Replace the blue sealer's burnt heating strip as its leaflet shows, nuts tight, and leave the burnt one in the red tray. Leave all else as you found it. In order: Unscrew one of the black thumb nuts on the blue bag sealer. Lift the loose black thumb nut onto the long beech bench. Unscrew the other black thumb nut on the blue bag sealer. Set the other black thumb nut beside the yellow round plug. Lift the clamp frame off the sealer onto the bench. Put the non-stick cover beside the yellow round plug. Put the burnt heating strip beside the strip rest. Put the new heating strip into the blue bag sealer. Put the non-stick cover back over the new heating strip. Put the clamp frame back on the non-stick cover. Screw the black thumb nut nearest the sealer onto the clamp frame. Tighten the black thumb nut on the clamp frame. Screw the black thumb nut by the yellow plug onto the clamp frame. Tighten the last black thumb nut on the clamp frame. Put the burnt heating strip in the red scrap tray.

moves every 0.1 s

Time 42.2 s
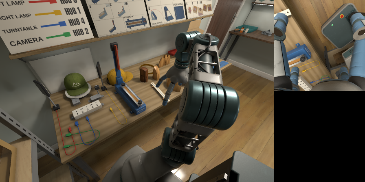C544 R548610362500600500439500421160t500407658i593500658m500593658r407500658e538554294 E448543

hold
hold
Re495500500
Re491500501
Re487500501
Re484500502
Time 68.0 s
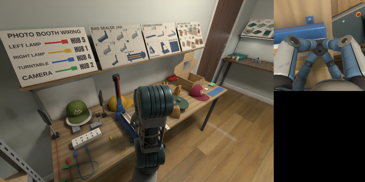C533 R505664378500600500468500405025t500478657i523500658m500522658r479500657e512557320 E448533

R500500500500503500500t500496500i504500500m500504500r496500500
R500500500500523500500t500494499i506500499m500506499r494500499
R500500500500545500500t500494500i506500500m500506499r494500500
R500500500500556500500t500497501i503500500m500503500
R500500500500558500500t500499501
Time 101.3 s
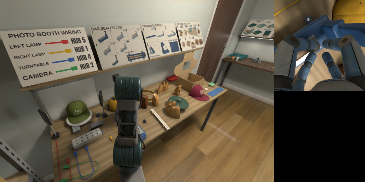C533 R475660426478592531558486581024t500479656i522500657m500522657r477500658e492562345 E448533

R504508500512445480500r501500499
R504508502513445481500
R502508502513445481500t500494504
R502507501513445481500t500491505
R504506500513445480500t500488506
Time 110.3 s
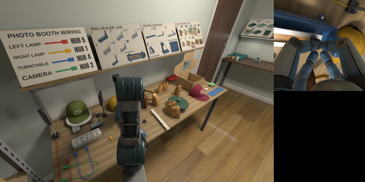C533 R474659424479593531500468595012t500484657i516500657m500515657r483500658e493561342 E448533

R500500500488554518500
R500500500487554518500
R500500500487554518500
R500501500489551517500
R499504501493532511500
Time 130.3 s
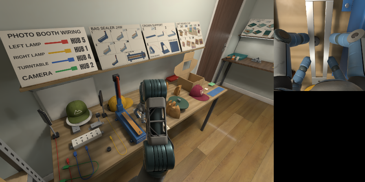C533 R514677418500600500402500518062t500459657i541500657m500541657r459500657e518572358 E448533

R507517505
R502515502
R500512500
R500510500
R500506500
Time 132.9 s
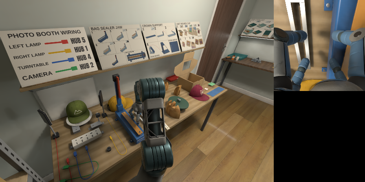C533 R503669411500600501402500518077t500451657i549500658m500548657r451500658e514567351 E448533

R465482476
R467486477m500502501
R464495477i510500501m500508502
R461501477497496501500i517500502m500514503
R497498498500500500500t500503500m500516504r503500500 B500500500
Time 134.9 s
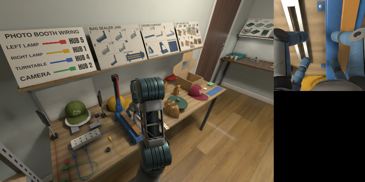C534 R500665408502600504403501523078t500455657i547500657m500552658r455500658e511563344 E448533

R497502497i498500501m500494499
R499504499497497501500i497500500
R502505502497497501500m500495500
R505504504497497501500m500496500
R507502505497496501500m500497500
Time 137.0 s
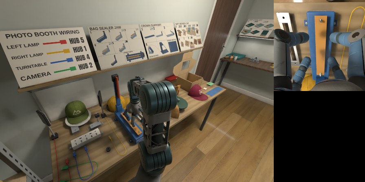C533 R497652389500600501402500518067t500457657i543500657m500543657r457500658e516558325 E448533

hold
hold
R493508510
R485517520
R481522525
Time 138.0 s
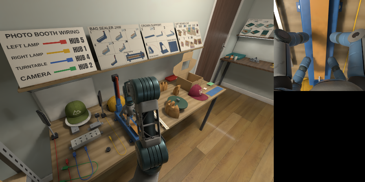C533 R488667401500600499402500518067t500457657i543500657m500543657r457500658e507563344 E448533

R500510500
hold
hold
hold
hold
R500500500t500505500i496500500m500495500r506500499
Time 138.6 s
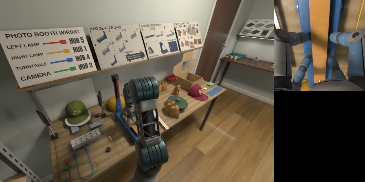C533 R488669401500600500402500518066t500457657i543500657m500543657r457500658e506563345 E448533

hold
Rt500505500i496500500m500495500r506500500
Rt500505500i496500500m500495500r505500500
Rt500505500i496500500m500495500r504500500
Rt500505500i496500500m500495500r505500500
Rt500501500i496500500m500501500r501500500
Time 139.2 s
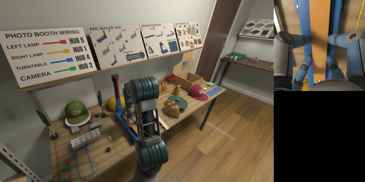C533 R488669401500600500402500518052t500465658i537500658m500537658r465500658e506563345 E448533

Rt500502499i498500499m500497499r502500499
Rt500505498i494500498m500492497r507500497
Rt500508497i489500497m500486496r512500496
R500499500t500508497i488500496m500486495r513500496
R500496500m500487496
R500493500
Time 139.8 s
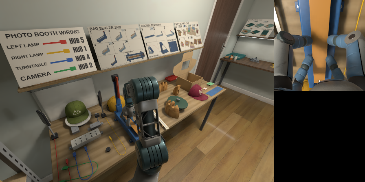C533 R488668401500600500402500518048t500467657i535500657m500535657r467500657e506563344 E448533

R500491499
R500490499
R500488500
R500490500
R500494500
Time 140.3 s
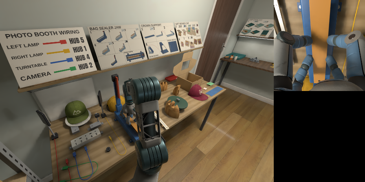C533 R488663401500600500402500518048t500467657i535500657m500535657r467500657e507562342 E448533

hold
R500500500
hold
R499499499500501500500
R495495495500507500500
R490492488500513500500e501497490
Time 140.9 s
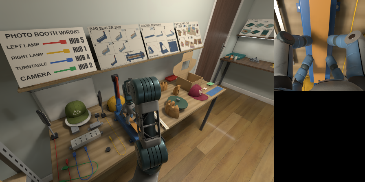C533 R487662400500600500402500522048t500467657i535500657m500535657r467500657e507561340 E448533

R482497478500515500500
R476506469499516500500
R470512465499516500500
R468514463499515499500
R469514462499515500500
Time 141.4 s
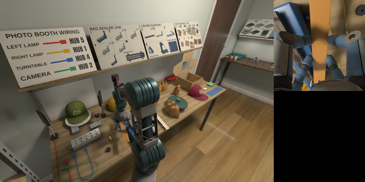C533 R474665384501600499413501549048t500467657i535500657m500535657r467500657e503559333 E448533

R468515462499515500500
R470516463500515500500
R471516464500514500500
R475515468499513500500e488501498
R478515473499512500500e491502503
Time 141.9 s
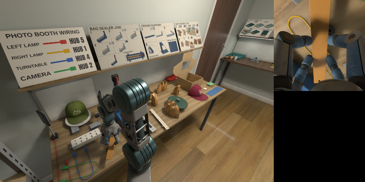C533 R459674365501600499429502570048t500467657i535500657m500535657r467500657e495558329 E448533

R484516479500513501500e491503505
R489517485501513501500e490503505
R494516492500509501500e490504507
R498514497500504501500e492504508
R500512500e494504507
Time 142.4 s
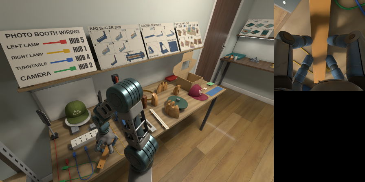C533 R454682358501600500442501582048t500467657i535500657m500535657r467500657e490560332 E448533

R500510500e495504506
R500506500
hold
hold
R500500500t500505499i492500498m500490497r508500498
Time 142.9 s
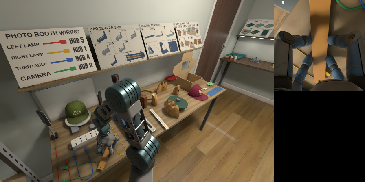C533 R454685358500600500442500582048t500467657i535500657m500535657r467500657e488562334 E448533

Rt500502499i497500499m500497499r503500499
Rt500499500i501500500m500501500r499500500
Rt500497500i503500500m500503500r497500500
Rt500495500i505500500m500505500r495500500
Rt500493500i507500500m500506500r493500500
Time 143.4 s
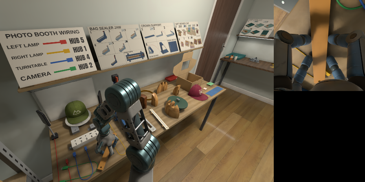C533 R454685358500600500442500582057t500462657i539500657m500539657r462500657e488562334 E448533

Rt500494500m500506500r493500500
Ri502500500m500503500r496500500
Rr499500500
R500499500
R500498500e505502499
R500492500e509500497
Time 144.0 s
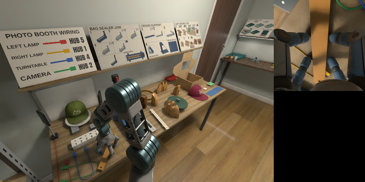C533 R454685358500600500442500582066t500458657i543500657m500543657r458500657e489562334 E448533

R501486500
R504481502500496500500
R509479504500492500500
R521479510500489500500
R532481515500487500500
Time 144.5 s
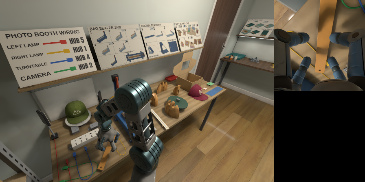C533 R458675361500600500434500575066t500458657i543500657m500543657r458500657e499559329 E448533

R541482519500487500500
R545482521500487500500
R547482521500487499500
R547483522501486499500
R545485523501485499500
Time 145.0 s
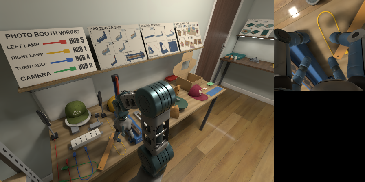C533 R481666371499600500418499557066t500458657i543500657m500543657r458500657e515558323 E448533

R542487523500484499500
R537493523499483499500
R530499522500481499500
R520508516500481499500
R511515509500483500500
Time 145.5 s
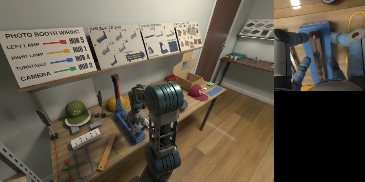C533 R499664382500600499404500527066t500458657i543500657m500543657r458500657e520559326 E448533

R504519504500489500500
R501517501
R499510500
hold
R500500500
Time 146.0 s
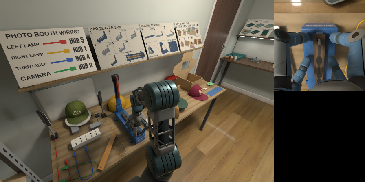C533 R500670384500600499402500518066t500458657i543500657m500543657r458500657e519560331 E448533

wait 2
Rt500504500i496500500m500495500r505500500
hold
Ri496500500m500495500
Rt500504500i496500500m500495500r505500500
Ri496500500m500495500
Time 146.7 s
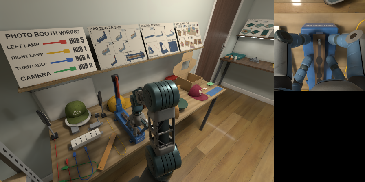C533 R500670384500600499402500518054t500463657i537500657m500536657r464500657e519560331 E448533

Rt500504500i496500500m500495500r505500500
Rt500504500i496500500m500495500r505500500
Ri496500500m500495500
Rt500504500i496500500m500495500r504500500
Rt500504500i496500500m500495500r505500500
Ri496500501m500501500r499500500
Rt500499501i496500501m500501500r499500500
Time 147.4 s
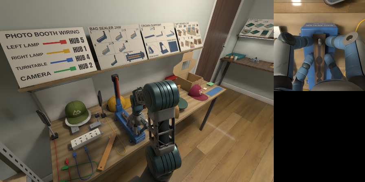C533 R500670384500600499402500518042t500470657i530500658m500530658r469500658e519560331 E448533

Rt500501500i499500500m500496499r503500499
Rt500504498i495500497m500490497r509500497
Rt500507497i491500495m500487495r514500495
Rt500508497i489500495m500487495r514500495
R500499500
R500496500
R500492499
R500490499t500506498
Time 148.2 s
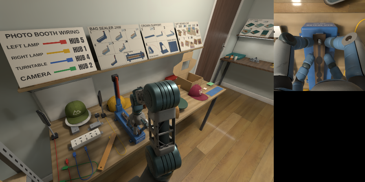C533 R500669383500600499402500518038t500471656i528500656m500528657r471500657e520560330 E448533

R500488500
R500486500
R500488499
R500494499
hold
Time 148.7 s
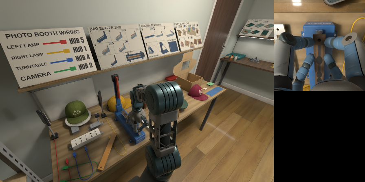C533 R500663383500600499402500518038t500471656i528500656m500528657r471500657e521559326 E448533

hold
R503490501
R509482502
R524487506500501500500
R537499509500502500500e515503501
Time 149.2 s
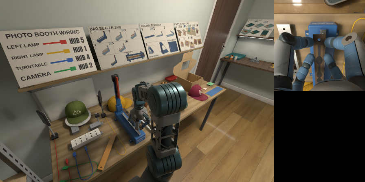C533 R505658385500600499402500518038t500471656i528500656m500528657r471500657e523558324 E448533

R546506512500502500500
R550509512501502500500
R550511512501502500500
R551512512500502500500
R551512511500502500500
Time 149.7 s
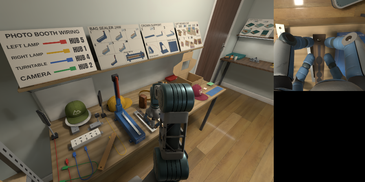C533 R531663391499600499402500522038t500471656i528500656m500528657r471500657e532561329 E448533

R550512511501502499500
R550513511501502499500
R550513511501502500500i491499497m499488495r513499495
R550514511501502500500i491499497m499488495r513499495
R549514511501502499500i491499497m499488495r513499495
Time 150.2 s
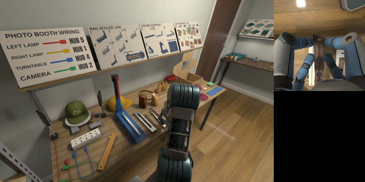C533 R557670397499600499403499525038t500471656i528500656m500528657r472500657e543567338 E448533

R545515510501502499500m499488495r512499495
R540516509i491499496m499488495r512499495
R532517507501501499500i491499496m498488495r512499495
R524519505501501499500i491499496m498488495r512499495
R513519503i491499497m498488495r512499495
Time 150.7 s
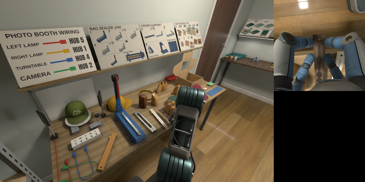C533 R577679401500600500404500528037t500471656i528500656m500528657r472500657e553575345 E448533

R505518501i491499497m498488495r512499495
R501515501i491499497m498488495r512499495
R499513500500501500500i491499497m498488495r512499495
R499511500i491499497m498488495r512499495
R499509499i491499497m498488495r512499495
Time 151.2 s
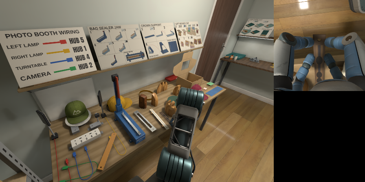C533 R578687401500600500404500529037t500471656i528500656m500528657r472500657e555579349 E448533

R500505500i491499497m498488495r512499495
Ri491499496m498488495r512499495
R500500500i491499496m498488495r512499495
Ri491499496m498488495r512499495
Ri491499497m498488495r512499495
Rt500503499i495499499m499494498r506499498
Rt500499500i500500501m500501500r501500500
Rt500498500i502500500m500502500r498500500
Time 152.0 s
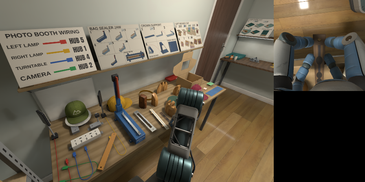C533 R578689401500600500404500529040t500470657i529500657m500529657r471500658e555579349 E448533

Rt500496500i504500500m500504500r496500500
Rt500493500i507500499m500508499r492500499
Rt500492501i508500500m500509500r492500500
Rt500496500i505500500m500506500r495500500
Rt500499500m500502500
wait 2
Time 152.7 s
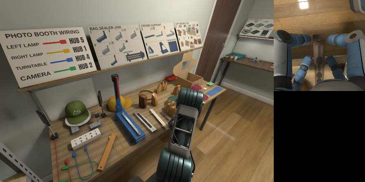C533 R578689401500600500404500529056t500462657i537500657m500538657r462500657e555579349 E448533

R500496500
R500489500
R498482501e498494491
R493479502500501500500
R484477505
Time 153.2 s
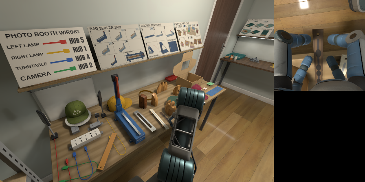C533 R576681402500600500404500530056t500462657i537500657m500538657r462500657e553577346 E448533

R472476510500501500500
R464475513499502500500
R461475513
R464478512
R468481511500501500500
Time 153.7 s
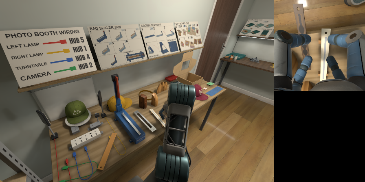C533 R558668408500600500405500532056t500462657i537500657m500538657r462500657e543571346 E448533

R477486508
hold
hold
hold
R500500500
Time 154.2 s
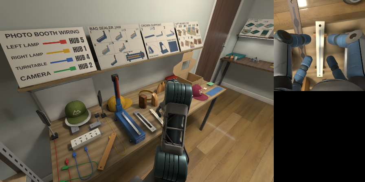C533 R554666410500600500405500532056t500462657i537500657m500538657r462500657e540570346 E448533

R499501502
R495507510
R490514518
R487519525
R486520527
